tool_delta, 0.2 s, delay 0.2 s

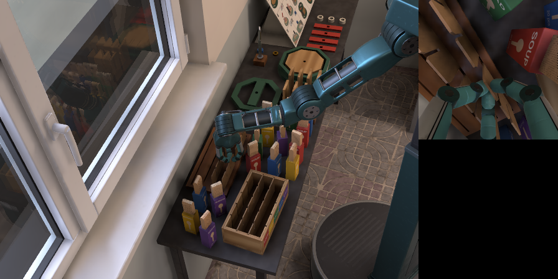R -55 1451 1249, 6 100 -2, 18 -4 -98, 2, tips 0 -7 152, 10 6 152, -7 4 152. Base. Camera 1527, -7 73 68, 100 9 0

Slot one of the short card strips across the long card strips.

R501501471505500496498t500510495i486492492m512493492 B500500500
